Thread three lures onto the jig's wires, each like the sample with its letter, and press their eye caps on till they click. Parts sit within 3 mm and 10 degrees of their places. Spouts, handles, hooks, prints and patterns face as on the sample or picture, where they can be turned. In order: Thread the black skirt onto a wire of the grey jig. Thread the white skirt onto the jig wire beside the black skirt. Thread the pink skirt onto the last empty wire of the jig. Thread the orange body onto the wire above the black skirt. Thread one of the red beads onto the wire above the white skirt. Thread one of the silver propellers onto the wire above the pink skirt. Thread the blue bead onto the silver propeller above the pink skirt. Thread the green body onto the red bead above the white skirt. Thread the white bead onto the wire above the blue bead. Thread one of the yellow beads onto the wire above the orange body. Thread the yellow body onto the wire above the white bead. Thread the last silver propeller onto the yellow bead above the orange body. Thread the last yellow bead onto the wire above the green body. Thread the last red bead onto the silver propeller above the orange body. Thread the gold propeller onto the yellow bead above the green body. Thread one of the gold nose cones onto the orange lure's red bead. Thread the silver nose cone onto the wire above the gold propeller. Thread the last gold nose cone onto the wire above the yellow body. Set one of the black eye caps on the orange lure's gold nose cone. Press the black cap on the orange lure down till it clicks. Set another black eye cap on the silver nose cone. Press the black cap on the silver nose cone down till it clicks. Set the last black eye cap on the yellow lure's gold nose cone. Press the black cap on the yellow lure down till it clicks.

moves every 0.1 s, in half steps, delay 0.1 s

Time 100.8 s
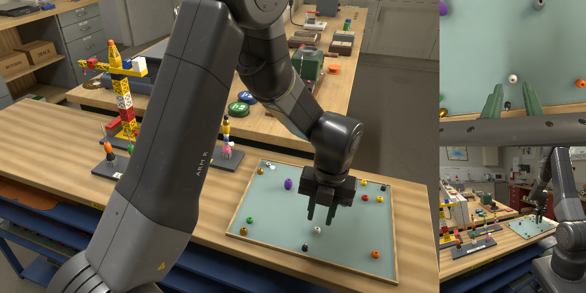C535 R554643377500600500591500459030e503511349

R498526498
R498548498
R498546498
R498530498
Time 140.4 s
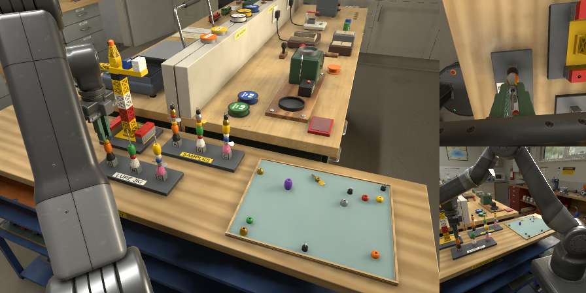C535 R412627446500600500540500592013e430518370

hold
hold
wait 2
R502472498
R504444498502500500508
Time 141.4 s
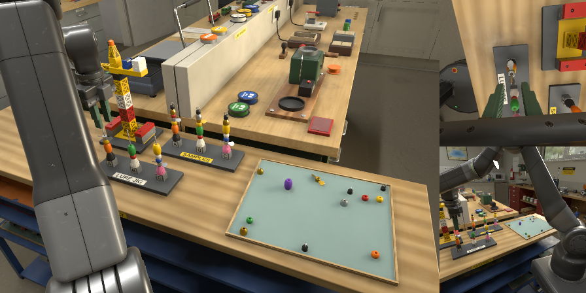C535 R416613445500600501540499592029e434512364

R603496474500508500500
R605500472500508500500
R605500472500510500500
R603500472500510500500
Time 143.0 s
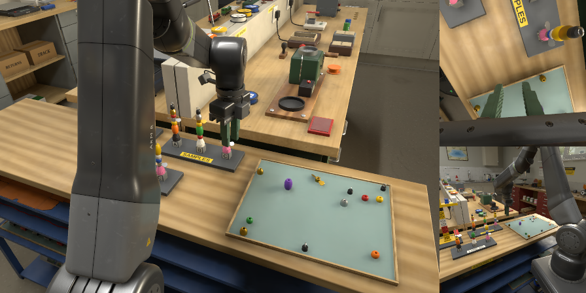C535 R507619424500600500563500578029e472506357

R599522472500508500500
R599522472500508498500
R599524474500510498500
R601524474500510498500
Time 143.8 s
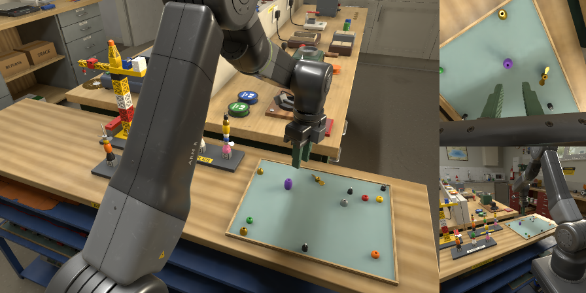C535 R552630413499600500573501568029e498516362

R599524472500510498500
R599524474500508498500
R599524474500508498500
R597522474500508500500
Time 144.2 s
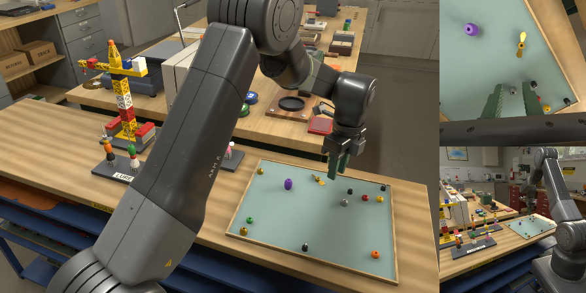C535 R574636407500600500578500563029e512525363

R593522476502506500500
R588522478502504498500
R566516483500502498500
R542508487
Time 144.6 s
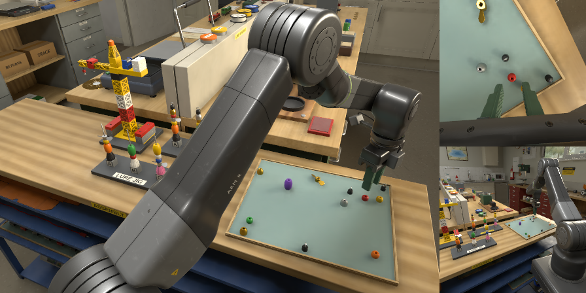C535 R595641402499600500581500559029e525536363

R520502494
hold
hold
hold
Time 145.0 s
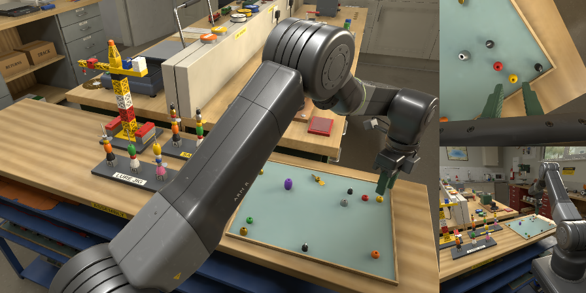C535 R602643401500600500581500559029e529540363

hold
hold
R496498502
hold
hold
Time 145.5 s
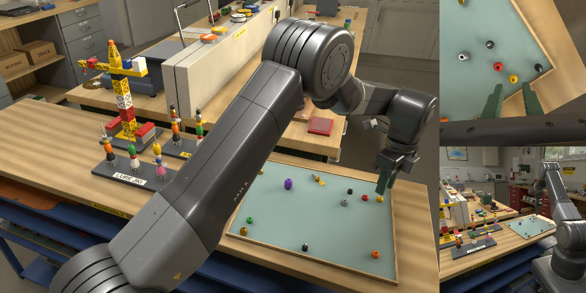C535 R601643401500600500581500559029e529540363

hold
R498522498
R498546500
R498548500
R498532500
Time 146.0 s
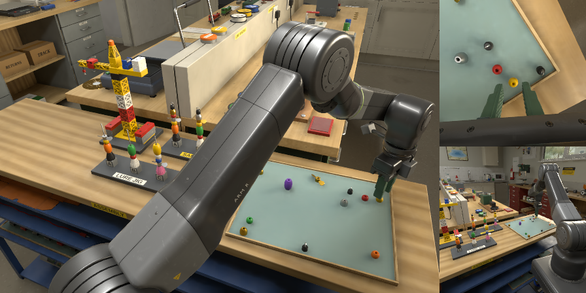C535 R601648401500600500581500559029e530543364

R498512498
R498502498
hold
R498498500500500500483
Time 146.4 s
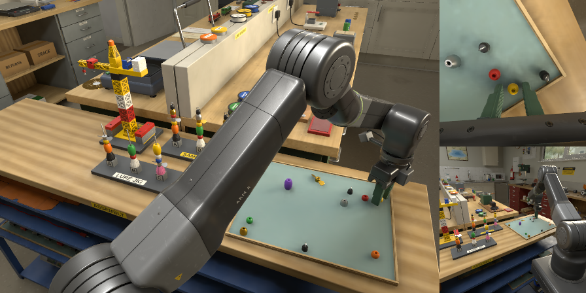C535 R601652401500600500581500559029e531545365

hold
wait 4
R498498498500500500494
hold
hold
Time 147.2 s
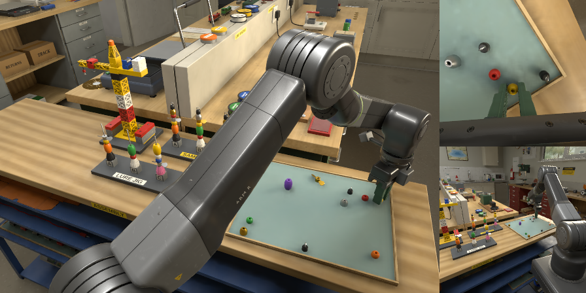C535 R601652401500600500581500559016e531545365

hold
R494470500
R486444502
R454436509500504500500
R422444518500508500500
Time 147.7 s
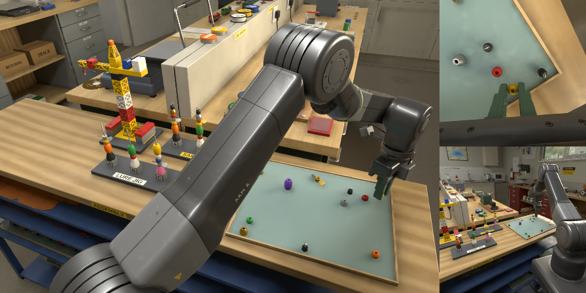C535 R600647401500600500581500559016e529541363

R402454522500512500500
R392466522500518500500
R392474522500520500500
R392476522500520502500
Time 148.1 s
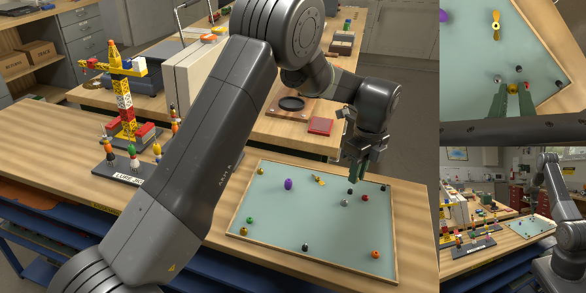C535 R581637405500600500586499551016e515527363

R392476522500522502500
R392476522500522500500
R392476522500520500500
R392476522500520502500
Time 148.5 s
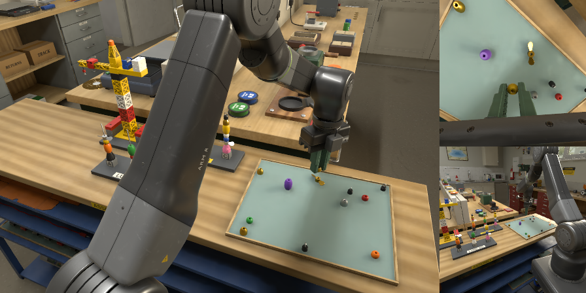C535 R560632410500600500593500538016e500517362

R392476522500522502500
R392476522500522502500
R392476522500522502500
R394476522500520500500
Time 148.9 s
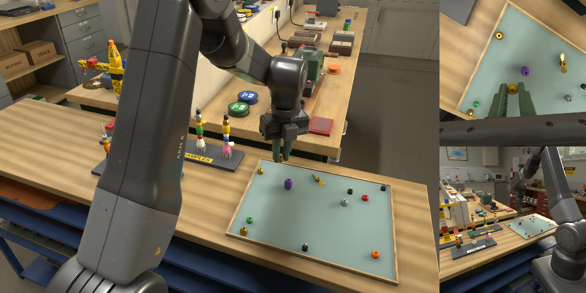C535 R533627416500600500598500520016e486510360

R394476522500520500500
R392476522500522502500
R392476522500522502500
R394476522500520502500
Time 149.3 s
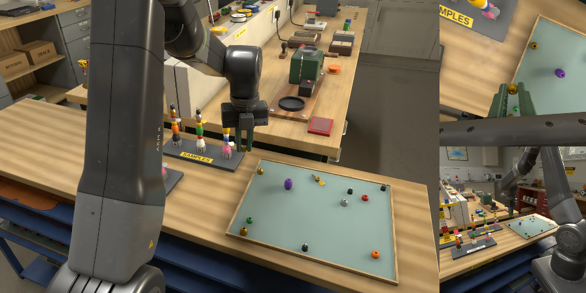C535 R509621421500600500600500504016e474506357

R394476522500520502500
R394476520500522500500
R394476520500522500500
R394476522502522502500
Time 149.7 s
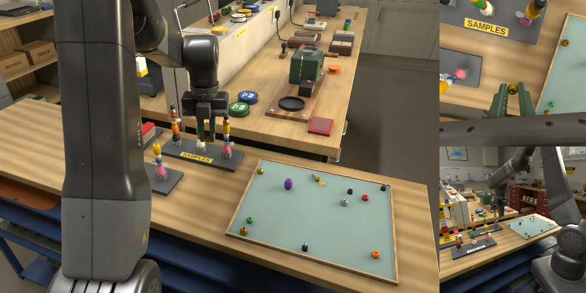C535 R486616426501600500599499488016e463504354

R394476522502522502500
R394476522500520502500
R394478522500520502500
R394482520500520500500
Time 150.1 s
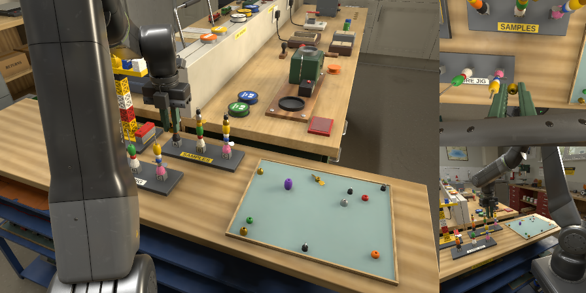C535 R462611431500600500596500471016e454503353

R396488520500516500500
R404492520500510502500
R426496516500506502500
R452502509
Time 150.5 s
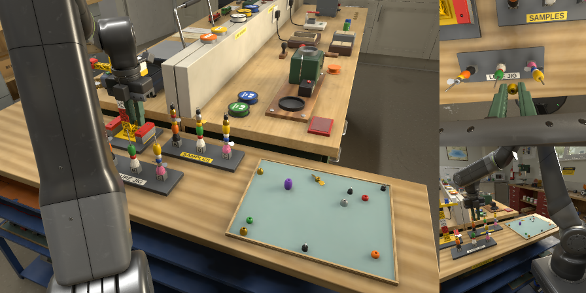C535 R439609436500600500592499460016e445505355

R478502502
hold
hold
hold
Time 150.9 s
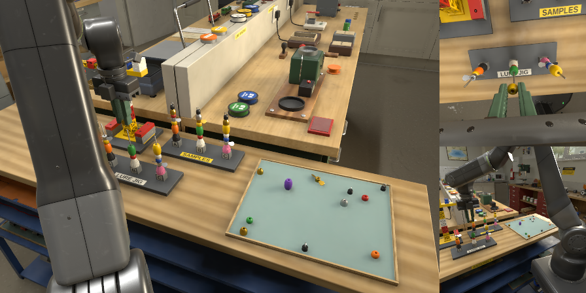C535 R432609437500600500591500459016e442506357

hold
hold
R502500498
R504500496
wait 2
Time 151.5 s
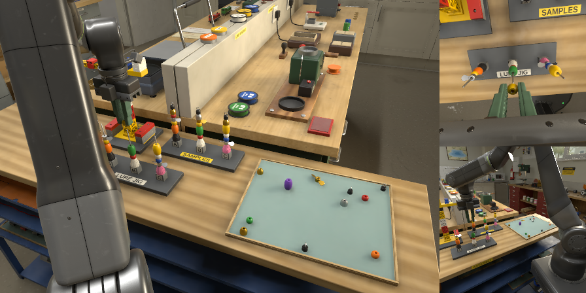C535 R433609437500600500591500459016e442506357

hold
R500510498
R500522498
R500524498
R502526498
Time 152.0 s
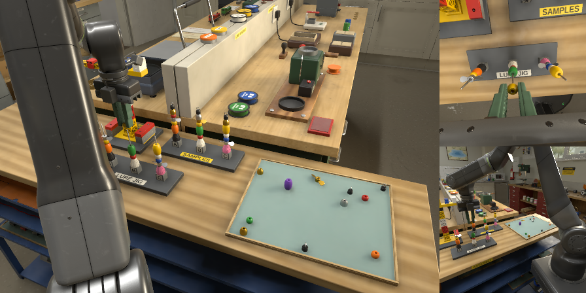C535 R433612437500600500591500459016e442507358

R502542498
R500556498
R500552498
R502538498502500500510
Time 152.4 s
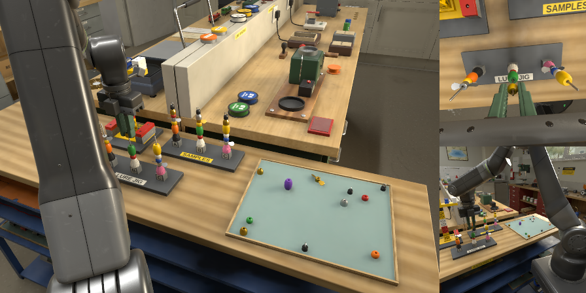C535 R433621437500600499591500459016e441509362

R502518498502500500509
hold
R500498496
hold
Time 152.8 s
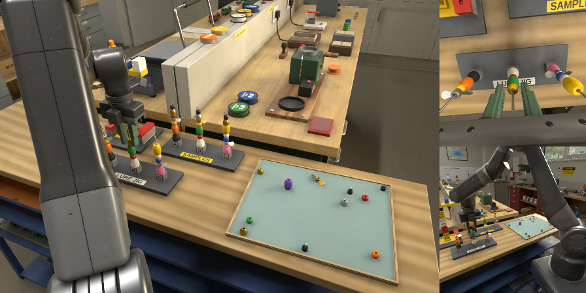C535 R433626437500600500591500459026e440511364

hold
hold
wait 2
R502472498
R502444498500500500504
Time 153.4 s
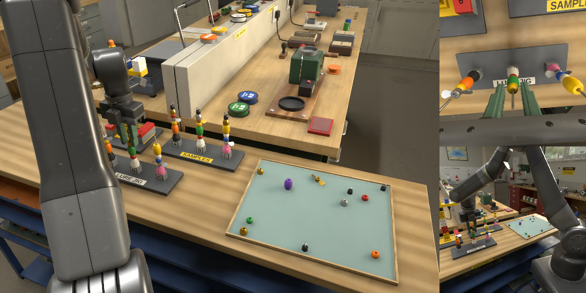C535 R433626437500600500591500459025e440511364

R504418498
R512408496
R544430487
R578464480
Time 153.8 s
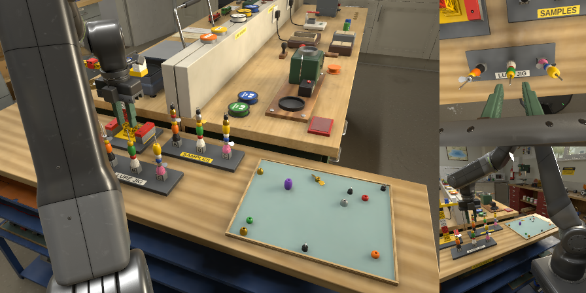C535 R435608437500600501591500459029e443506356

R598496478
R602514478
R601522476
R601522474
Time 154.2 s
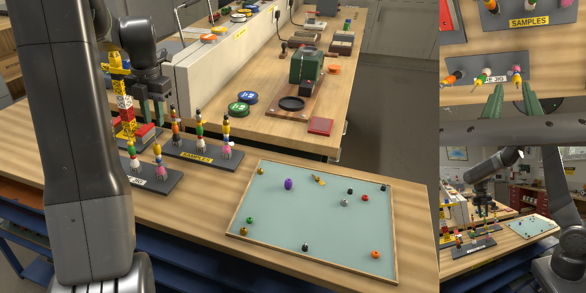C535 R456608432500600500591500459029e451503352

R601522474
R601522476
R601524476
R601524476
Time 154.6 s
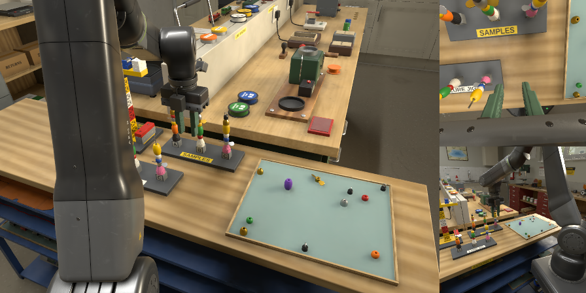C535 R479614427500600500591500459029e459503353

R599524474
R599526474
R599526476
R601524476
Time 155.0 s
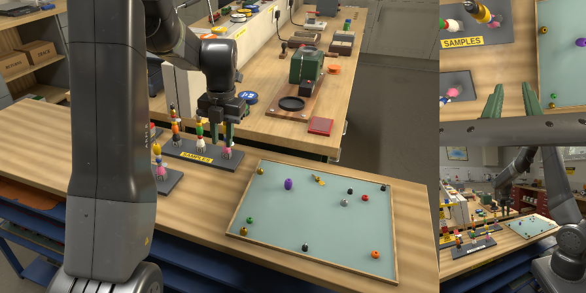C535 R501620422499600500591500459029e469504355

R601524476
R599524476
R599524476
R599522476
